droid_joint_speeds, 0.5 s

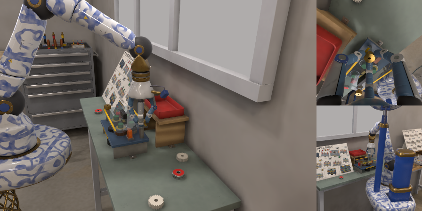R joints -26 20 -25 101 10 60 146, 501 46 129, 1 1 -100, -85 -52 -1, 24, tips 0 -19 147, 19 11 146, -17 10 147. Torso joints 493. Base. Camera 567 -746 502, -1 93 -37, 100 2 2

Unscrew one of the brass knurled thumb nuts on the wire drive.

[0.19, -0.02, 0.24, 0.00, -0.11, -0.01, -1.22, 0.96, 0.000, 0.031, -0.012, -0.027, -0.016, -0.017, 0.028, -0.014, -0.018, 0.000, 0.000, 0.000, 0.000]
